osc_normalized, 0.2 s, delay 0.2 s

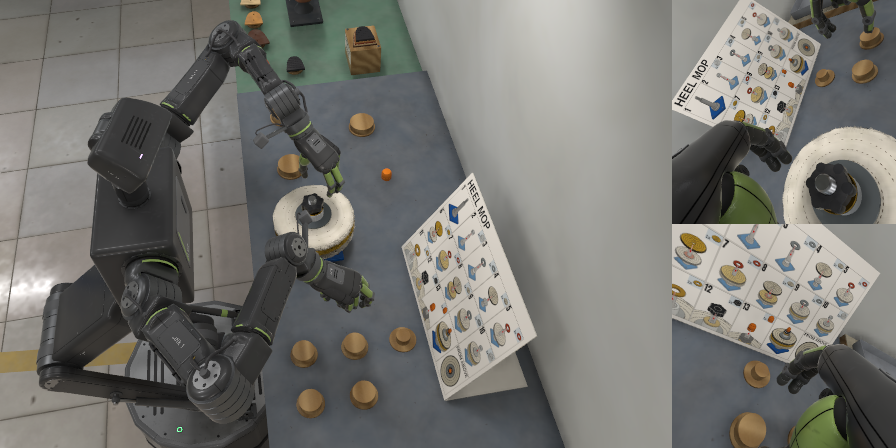R 434 -229 974, 3 2 -100, 96 -27 2, 62, tips 15 8 124, 24 85 125, 6 85 125, -10 41 66, -21 39 59. L 422 64 1017, 0 0 -100, -70 71 0, 68, tips 11 1 124, 24 -82 125, 7 -82 125, -10 -40 66, -21 -39 60. Base. Camera 335 -921 2182, 7 59 -80, 99 -15 -2

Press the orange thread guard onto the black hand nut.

[0.002, 0.008, 0.001, 0.000, 0.000, 0.000, -0.30, 0.000, 0.000, 0.000, 0.000, 0.000, 0.000, 0.000, 0.000, 0.000, 0.000, 0.000, 0.000, 0.000, 0.000, 0.000, 0.191, 0.165, -0.138, -0.002, 0.008, 0.288, -0.03, 0.003, -0.017, 0.003, 0.000, 0.027, -0.003, -0.003, 0.027, -0.003, 0.000, -0.003, -0.006, 0.000, 0.000, 0.000, 0.000, 0.000, 0.000]
